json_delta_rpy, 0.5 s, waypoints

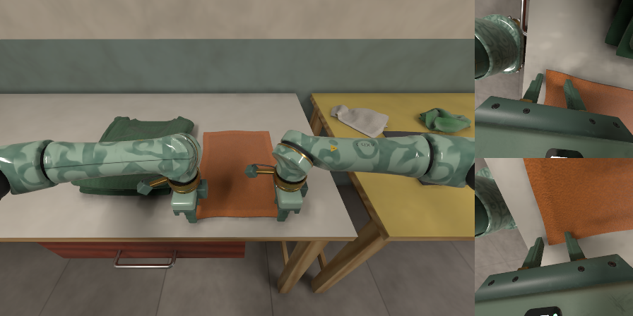R 462 -114 826, 1 0 -100, 100 -1 1, 42. L 457 115 826, 1 0 -100, 100 2 1, 42. Base. Head 0 45. Camera 179 0 1301, 71 0 -71, 0 -100 0

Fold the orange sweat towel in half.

{"right": {"position": {"x": 0.0, "y": 0.0, "z": -14.0}, "rotation": {"roll": 0.0, "pitch": -1.0, "yaw": 0.0}}, "left": {"position": {"x": -2.0, "y": -4.0, "z": -14.0}, "rotation": {"roll": 0.0, "pitch": -0.1, "yaw": 0.0}}, "base": {"forward": 0.0, "left": 0.1, "turn_left": 0.0}, "head": {"pan": 0.0, "tilt": 0.1}}
